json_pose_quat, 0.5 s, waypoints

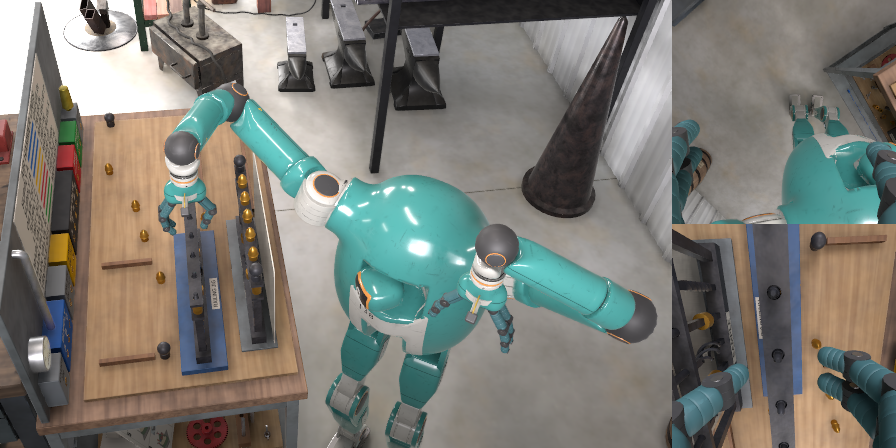R 234 -475 1149, 2 -3 -100, 61 -79 3, 54, tips 0 -37 145, 12 34 146, -12 34 146. L 276 208 1276, 0 0 -100, 0 -100 0, 126, tips 0 75 145, 12 -74 147, -12 -74 147. Base. Camera 1161 296 2446, -62 -27 -73, -45 89 6
{"right": {"position": [0.234, -0.475, 1.149], "rotation": [0.016, 0.946, 0.323, 0.005], "gripper": 0.054, "thumb": [0.000, -0.037, 0.145], "index": [0.012, 0.034, 0.146], "middle": [-0.012, 0.034, 0.146]}, "left": {"position": [0.276, 0.208, 1.276], "rotation": [0.000, 1.000, 0.000, 0.000], "gripper": 0.126, "thumb": [0.000, 0.075, 0.145], "index": [0.012, -0.074, 0.147], "middle": [-0.012, -0.074, 0.147]}, "base": [0.000, 0.000, 0.000]}

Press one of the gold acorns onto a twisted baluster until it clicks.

{"right": {"position": [0.250, -0.561, 1.164], "rotation": [-0.015, 0.955, 0.295, 0.018], "gripper": 0.055, "thumb": [0.000, -0.038, 0.145], "index": [0.012, 0.035, 0.147], "middle": [-0.012, 0.035, 0.146]}, "left": {"position": [0.276, 0.208, 1.275]}}
